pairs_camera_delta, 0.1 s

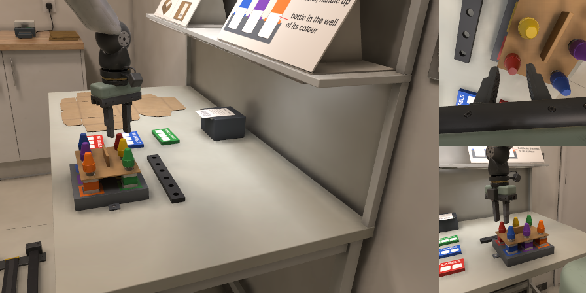R -249 -41 948, -5 92 39, -66 26 -70, 36. Base. Camera 465, 5 -92 -39

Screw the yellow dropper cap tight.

position x=+1 y=-10 z=-7 rotation rx=+1.3 ry=-25.0 rz=-10.6 | base forward=+0 left=+0 turn_left=+0.0
